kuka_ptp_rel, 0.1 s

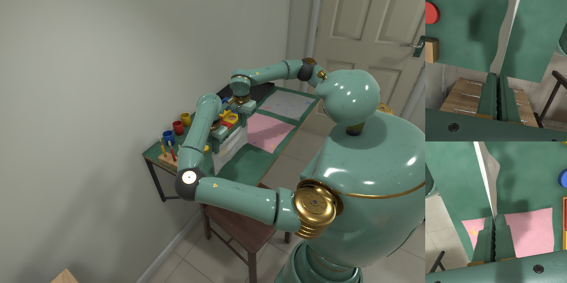R joints 115 17 -94 83 -111 115 -67, 499 -56 1129, 0 0 -100, 100 8 0, 2. L joints 106 32 -79 95 146 -131 27, 484 140 1130, 0 0 -100, -100 -8 0, 2. Torso joints 336. Base. Camera -42 624 1782, 57 -51 -65, -74 -67 -12

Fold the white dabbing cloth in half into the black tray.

R: PTP_REL {A1 -0.03, A2 0.14, A3 0.01, A4 0.20, A5 -0.02, A6 -0.04, A7 0.08}
R: GRIP(0.5)
L: PTP_REL {A1 0.14, A2 0.06, A3 -0.03, A4 -0.06, A5 0.15, A6 -0.09, A7 -0.04}
L: GRIP(1.0)
